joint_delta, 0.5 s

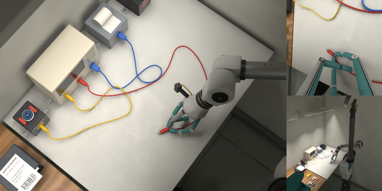R joints 101 98 -113 124 -82 52 -38, 394 -278 857, 27 42 -86, -46 -73 -50, 36, tips 0 54 154, 3 4 200, -13 5 202. Torso joints 303. Base. Camera 289 23 2263, 16 -23 -96, -82 -57 0

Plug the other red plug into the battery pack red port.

R559517544475530580541498t500499500i491500500m504499502 T499 B500500500
